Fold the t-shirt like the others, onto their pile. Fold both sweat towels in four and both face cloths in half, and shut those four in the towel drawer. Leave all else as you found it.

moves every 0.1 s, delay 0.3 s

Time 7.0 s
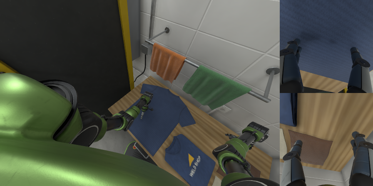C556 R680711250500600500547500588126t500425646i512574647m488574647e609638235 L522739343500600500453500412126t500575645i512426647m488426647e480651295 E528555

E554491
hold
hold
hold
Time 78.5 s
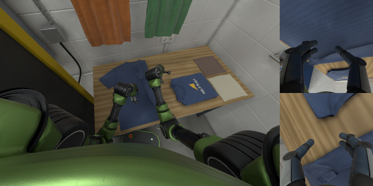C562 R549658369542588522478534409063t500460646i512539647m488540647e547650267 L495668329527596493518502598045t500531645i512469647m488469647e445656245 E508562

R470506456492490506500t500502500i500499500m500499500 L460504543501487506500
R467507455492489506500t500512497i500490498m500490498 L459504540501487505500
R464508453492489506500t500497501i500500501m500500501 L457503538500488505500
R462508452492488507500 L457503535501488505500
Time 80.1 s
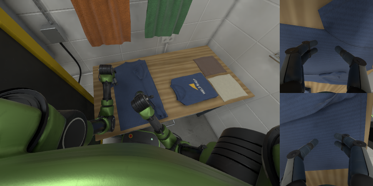C562 R505668312513599508518506402042t500470645i512528647m488529647e555656239 L445674371508600502470501595045t500531645i512469647m488469647e448653274 E508562

R458508451496490504500 L456501507500492504500
R458509452496490505500 L458502507499492503500
R458511455496490505500 L461502508499493503500
R459513460496491504500 L466504510499493503500
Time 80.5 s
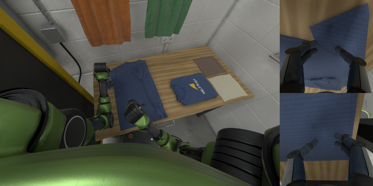C562 R492670297508600505529503404042t500470645i512528647m488529647e556656237 L431674374504600501461501592045t500531645i512469647m488469647e446652278 E508562

R459519465496492504500 L471509512499494503500
R460528470497495504500 L476520516500496502500
R465531475 L481526516
R477524483 L489521511
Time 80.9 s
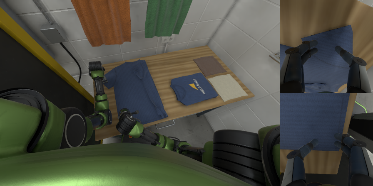C562 R477675283503600502540500408042t500470645i512528647m488529647e555656237 L418676378501600500453501588045t500531645i512469647m488469647e442650283 E508562

L495511506
hold
hold
hold
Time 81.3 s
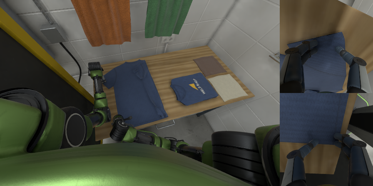C562 R468683276501600500542500409042t500470645i512528647m488529647e553656237 L413683382500600500452501588045t500531645i512469647m488469647e441649285 E508562

hold
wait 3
L501498499
hold
hold
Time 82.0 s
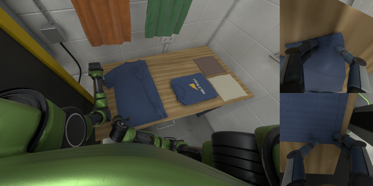C562 R468683276500600500542500409042t500470645i512528647m488529647e553656237 L413683382500600500452500588045t500531645i512469647m488469647e441649285 E508562

R501500499
R501501499 L501500499
R501502499 L501501499
L501502499
R501502499 L500503499
L500503499
R500502499 L500503499
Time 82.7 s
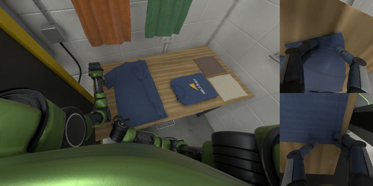C562 R468683276500600500542500409042t500470645i512528647m488529647e553656237 L413683382500600500452500588045t500531645i512469647m488469647e441649285 E508562

Ri500501500
R500501500
Rm500501500 L501502499i500501500
Lm500501500
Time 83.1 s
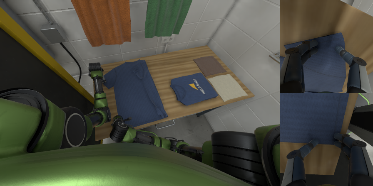C562 R468684276500600500542500409041t500470645i512528647m488528647e553656237 L413684383500600500452500588045t500531645i512469646m488469647e441649286 E508562

hold
Ri500501500
hold
R501501499
Ri500501500
Lt500501501
Rt500505500i500496500m500496500 Lt500496500i500505500m500505500
R500501500 L500501499t500495500
R500502501m500495500 Lt500495500
R499502502t500505500i500496500m500496500 Lt500495500i500505500m500505500
R499501502i500496500m500496500 L501502499t500495500
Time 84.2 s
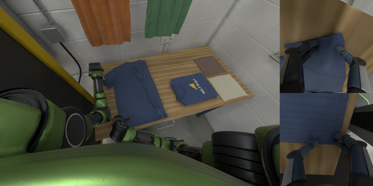C562 R468684277500600500542500409039t500472645i512528646m488528646e553656237 L413684383500600500452500588042t500530646i512471646m488471646e441649286 E508562

Rt500504500m500496500 Lt500495500i500504500m500505500
R499501501t500504500i500496500m500496500 Lt500495500i500504500m500505500
R499502501t500504500i500496500m500496500 Lt500495500i500504500
R499502502t500504500m500496500 Lt500495500i500504500m500504500
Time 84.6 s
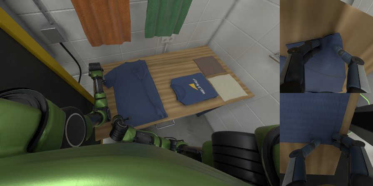C562 R467684277500600500542500409030t500476645i512523646m488523646e553656237 L413684383500600500452500588032t500525645i512476646m488476646e441649286 E508562

Rt500504500i500496500m500496500 Lt500495500i500504500m500504500
R500502502t500504500 Lt500495500i500504500m500504500
R500502501t500504500i500496500m500496500 Lt500496500i500504500m500504500
R500502501t500504500 Lt500496500i500504500m500504500
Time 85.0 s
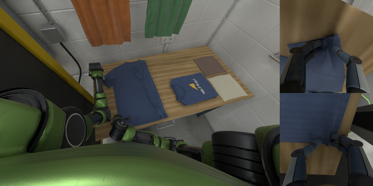C562 R467684278500600500542500409022t500480645i512520646m488519646e552656238 L413684383500600500452500588023t500520645i512480646m488480646e441649286 E508562

R500502501t500504501i500496501m500496501 Lt500496500i500504500m500505500
R499502501t500504501 Lt500496500i500504500
R499502502t500505500i500496500m500496500 Lt500496500i500504500m500505500
Rt500506500i500495500m500495500 Lt500496500i500504500m500505500
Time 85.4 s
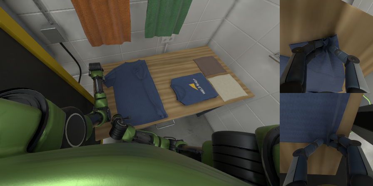C562 R467684279500600500542500409016t500484645i512517646m488516646e552656238 L413684383500600500452500588015t500515645i512484646m488483646e441649286 E508562

Rt500507499i500495500m500495500 Lt500496500i500504500m500505500
R501502500i500495500m500495500 Lt500496500i500504500m500505500
Rt500506500i500495500m500495500 Lt500495500i500504500m500505500
Rt500502500i500494500m500494500 L500502499t500495500i500505500m500506500
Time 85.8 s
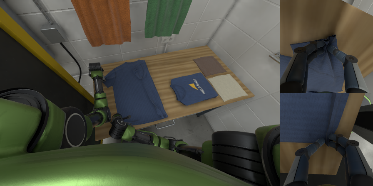C562 R466684279500600500542500409008t500488646i512513647m488512647e551656238 L413684383500600500452500588007t500511645i512488646m488487647e441649286 E508562

R501502499m500494500 L500502499t500500499i500505500m500502499
Rt500501499i500493499m500493499 Lt500500499i500506500
Ri500498499m500493499 Li500507499
Rt500513494i500490496m500491496 Li500507499
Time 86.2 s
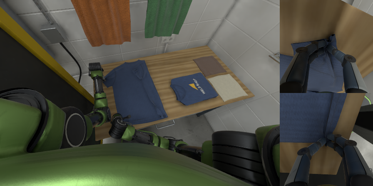C562 R466684280500600500542500409001t500491647i512509648m488508648e551656238 L413684383500600500452500588003t500510647i512490647m488489648e440649286 E508562

Rt500526486i500482491m500482490 Lt500489495i500508496m500509497
Rt500535477i500473485m500475484 Lt500477488i500517491m500518492
Rm500474484 Lt500468479i500525485m500526486
L500501499t500468479m500526486
hold
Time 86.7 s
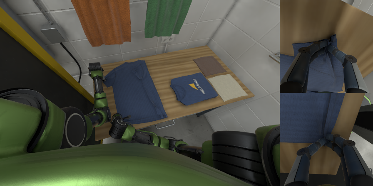C562 R466684280500600500542500409000t500491646i512507647m488505647e551656238 L413684383500600500452500588002t500510646i512494647m488490647e440649286 E508562

Lm500524487
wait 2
R507494500499501504500 L505491500502501502500
R513487501497502507500 L510482502504502504500
R517483502496503510500 L515474503507502506500
R518482501496504511500 L518471504508503507500
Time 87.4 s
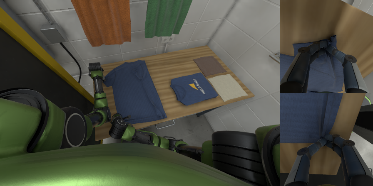C562 R467684279499600500542500409000t500492645i512505646m488505647e552656238 L413683383500600500452500588000t500509645i512494646m488492646e441649286 E508562

R516484500497504509500 L520472503509504508500
R513487500497503508500 L520474503509505509500
R511489500498502506500 L521476503510505510500
R510491501498502505500 L521478503510505511500
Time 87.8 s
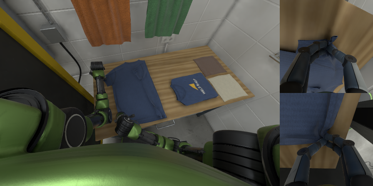C562 R471678280489599496538500408000t500492645i512505646m488505647e558656236 L418676384493599508455490589000t500509645i512494646m488492646e443650283 E508562

R510492501498502505500 L522479504511505511500
R509493501498502505500 L523480503511505511500
R509494500498502505500 L524480504511506511500
R509494500498502505500 L525481504510506511500t500470480
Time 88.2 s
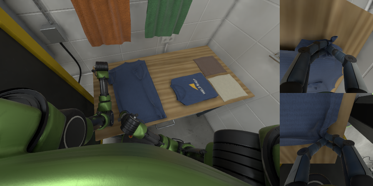C562 R474676280483598494536500407000t500492645i512505646m488505647e561656234 L423669385484597518461477589000t500509645i512494646m488492646e446651281 E508562

R509494500498502505500 L525481504509506511500
R509494501498501505500 L526480505507506511500
R510494501498501504500 L528480505505506511500
R510495500498501504500 L529479506504506511500
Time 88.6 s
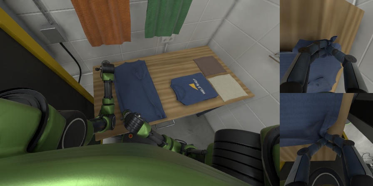C562 R477674281477597492534500406000t500492645i512505646m488505647e564656233 L430663387474592530470463588000t500509645i512494646m488493645e449653276 E508562

R510494500498501504500 L530479507503506511500
R510495500498501504500 L531480507503506511500
R511495501498502504500 L532482507503506511500
R511496501 L532485507503507512500
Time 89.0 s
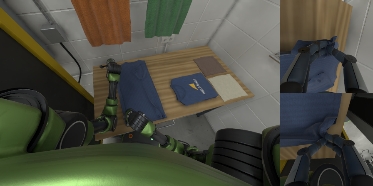C562 R480672281472595490533499406000t500492645i512505646m488505647e568655230 L440656390465586537482455587000t500509644i512494646m488493645e452653276 E508562

R511497501498502504500 L532490507502506512500
R512499501498501504500 L532495507501506511500
R513500501498501505500 L533501507499505511500
R513502502498502505500 L534505508497505511500
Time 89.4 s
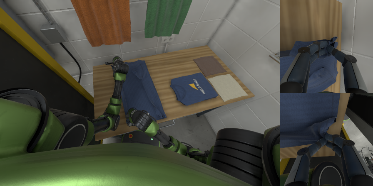C562 R482670282469594489531499405000t500492645i512505646m488505647e569655228 L448652392458581542492451587000t500508644i512494646m488493645e454652277 E508562

R514504502497502505500 L534509508496505511500
R514504502497502505500 L533511508495504511500
R514504501497502505500 L532513507495504510500
R513504501498502505500 L530515507495504510500
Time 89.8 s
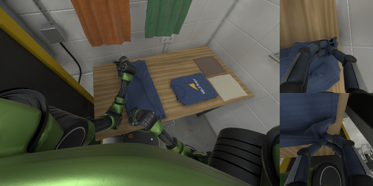C562 R487671282463592487530498404000t500492645i512505646m488505647e573654223 L460652395450575543504453588000t500508644i512494646m488493645e459651280 E508562

R512506501498502505500 L528518506496504509500
R511507501498501504500 L527520506496504509500
R511508501498501504500 L526522506496503509500
R511509502498501504500 L526523506496503509500
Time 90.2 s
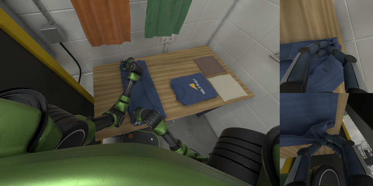C562 R490672283458590485528497404000t500492645i512505646m488505647e575653219 L468656397444572541512458590000t500508644i512494646m488493645e462650283 E508562

R512509502498502504500 L526523506496503507500
R513510502498501504500 L526523506497503506500
R513510503498501504500 L525522506497502506500
R512510503498501503500 L524522505497502505500t500471481
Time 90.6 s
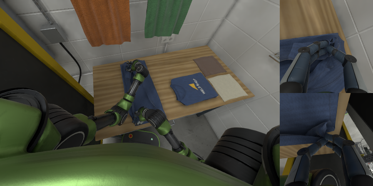C562 R494675284454587483527495404000t500492645i512505646m488505647e577651212 L477664399438567540520464591000t500508644i512494646m488493645e467647286 E508562

R509507502499501502500 L517515504
L510509501499501502500
L504503500
hold
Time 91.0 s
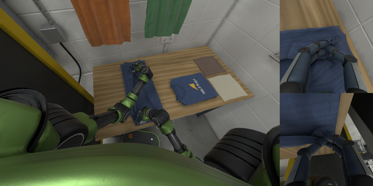C562 R498678285451585482526494404000t500492645i512505646m488505647e576650208 L484670401435565539523468592000t500508644i512494646m488493645e471645289 E508562

hold
hold
hold
hold
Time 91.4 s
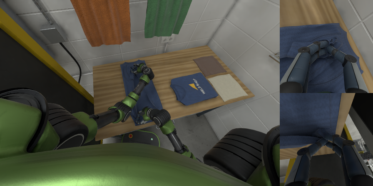C562 R498678285450585482526495404000t500492645i512505646m488505647e576650207 L486672402434564539524469592000t500508644i512494646m488493645e472644290 E508562

hold
R499500499 L498499499
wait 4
R500502499 L503504500500500501500
R499503499499500501500 L507509501
R499505499 L510512502499500501500
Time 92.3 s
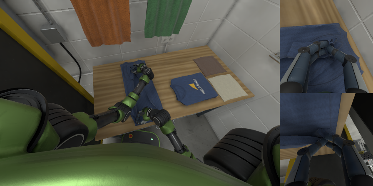C562 R498678285450585482526495404000t500492645i512505646m488505647e576650207 L485672402434564539524469592000t500508644i512494646m488493645e472644290 E508562

R500505499 L511513503499501501500
R500505499 L511513503499501502500
R500505499499500501500 L511513503
L508509501
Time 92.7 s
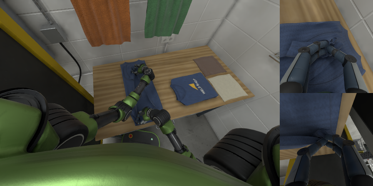C562 R498679285449584481526494404000t500492645i512505646m488505647e576650207 L487675402434564539524470592000t500508644i512495646m488493645e473644291 E508562

R499502499
R499501499500500500500
hold
hold
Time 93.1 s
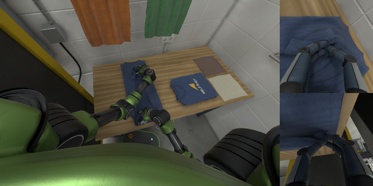C562 R498681285449584481526493404000t500492645i512505646m488505647e575650206 L490678403433563539526471592000t500508644i512495646m488493645e476642293 E508562

Rm500475485 L500500500m500522488
R500500499t500522486i500486492m500485491 Lt500480488i500514491m500514492
R501500499t500499497i500506499m500506498 L501499500t500503498i500494498m500494499
Rt500479500i500523501m500523500 Lt500521501i500478500m500479501
R501500499t500475501i500526501m500526501 L501498500t500525502i500475501m500477501
R501499500t500473501i500523501m500524501 Lt500523502i500478501m500479501
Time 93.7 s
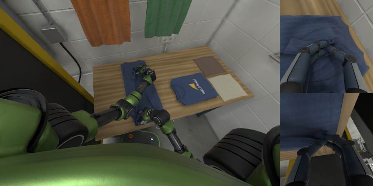C562 R498681285449584481526493404000t500492645i512506645m488506646e575650206 L491679403433563539526471592000t500508643i512493645m488491645e476641294 E508562

R501499500i500511500m500511500 L501498499t500510501i500489501m500485501
R501499500501501499500t500490500i500503500m500503500 Lt500502500i500497500m500490500
Rt500501500
Rt500504500i500499500 Lt500497500i500503500m500502500
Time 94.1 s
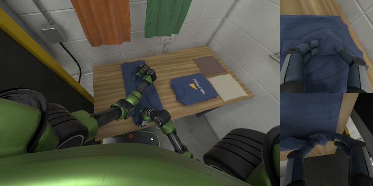C562 R499681285449584481526493404045t500467645i512530646m488530647e575650206 L491678404433563539526471592044t500532645i512470646m488470646e476641294 E508562

R499499499500500500500t500506500 Lt500492498i500506499m500509499
Lt500487497i500510498m500514498
L499499500t500488497i500509498m500513498
Lt500506502i500496501m500498501
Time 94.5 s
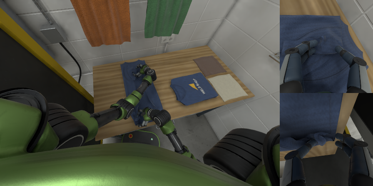C562 R499681285449584482525494403048t500465645i512531646m488531647e576649206 L492678403433563539526471592047t500531645i512470646m488465646e477641294 E508562

Lm500494502
hold
R501497500 L501496499
R507487503501500499500 L507487497
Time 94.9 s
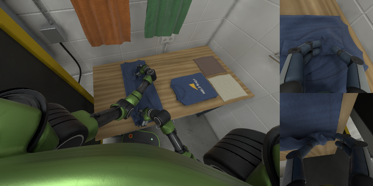C562 R499681285449584481525494403046t500468645i512531646m488531647e575649206 L492678404433563539526471592037t500527645i512473646m488473646e477641294 E508562

R512478507501499498500 L512478495500500499500
R517473510501499495500 L512472492501498496500
R519472512501500493500 L508471489502496492500
R520474514501501491500 L503472485504493487500
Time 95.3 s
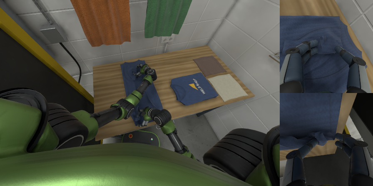C562 R501678286450584482525494403045t500468645i512531646m488531647e574650206 L493675403433563539526471592044t500531646i512470647m488470647e477641294 E508562

R520475517501502489500 L499474482505491484500
R521477520500502488500 L495475479506490482500
R522480522500502487500 L492477476506490482500
R523482524500502487500 L487479472506489482500
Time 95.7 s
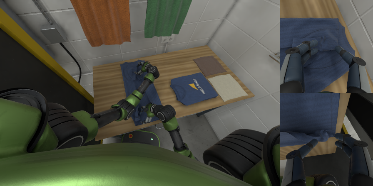C562 R507670290456588483524493403045t500468645i512531646m488531647e569652210 L495667399438569537517465592044t500531646i512470647m488470647e477642292 E508562

R522486523500502488500 L485482472506490484500
R515490516500501491500 L488488479504493488500
R508495509
hold
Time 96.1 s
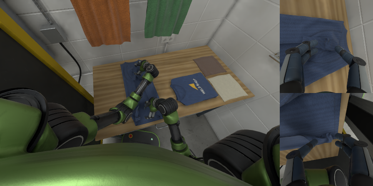C562 R515664298468593484521490403045t500468645i512531646m488531647e563655221 L493661391449578536499458591044t500531646i512470647m488470647e473646287 E508562

hold
hold
hold
Rt500499500i500501500
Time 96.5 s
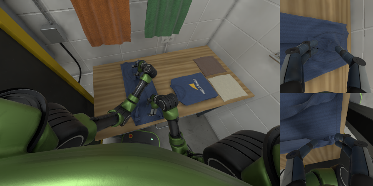C562 R517663300472595484520489403045t500468645i512531646m488531647e562655225 L491659389453580536494456590044t500531646i512470647m488470647e472647285 E508562

Rt500491503i500508502m500508502
Rt500476504i500523503m500522503
Rt500466502i500534502m500536501
Rt500468499i500534499m500535498
Rt500477496i500524496m500524496
Ri500512497m500512497
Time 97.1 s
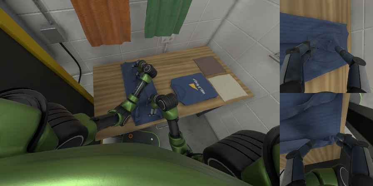C562 R517663300472595484520489403061t500460648i512538649m488538649e562655225 L491659389452580536494456590044t500531646i512470647m488470647e472647285 E508562

hold
hold
R495498501497506504500t500506500i500494500m500494500 L504498499502497493500t500495500i500505500m500505500
R490497502495512508500t500512500i500488500m500487500 L508497499503494485500t500491498i500506499m500506499
